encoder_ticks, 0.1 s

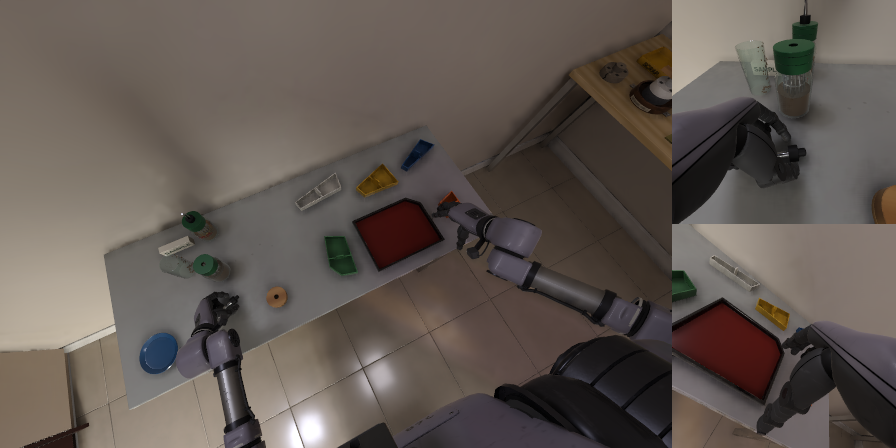R joints -45 56 117 12 -32 46, 316 -443 147, 0 0 -100, 100 0 0, 96, tips 15 -12 123, 26 105 124, 5 106 125, -16 106 122, -40 102 103. L joints -12 2 92 9 -39 37, 422 245 21, 16 -46 -87, -87 -49 10, 20, tips 15 -22 124, 23 -71 126, 5 -43 75, -11 -40 66, -27 -37 59. Torso joints 668. Base. Camera 211 -24 895, 33 -15 -93, -43 -90 0
1536,2690,3384,2189,1679,2567,96,15,-12,123,26,105,124,5,106,125,-16,106,122,-40,102,103,1908,2067,3093,2146,1604,2464,20,15,-22,124,23,-71,126,5,-43,75,-11,-40,66,-27,-37,59,668,0,0,2048

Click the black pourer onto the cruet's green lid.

1536,2689,3384,2190,1679,2566,96,15,-12,123,26,105,124,5,106,125,-16,106,122,-40,102,103,1912,2062,3075,2142,1619,2461,21,15,-21,124,23,-72,126,5,-43,74,-11,-40,67,-27,-38,60,668,0,0,2048
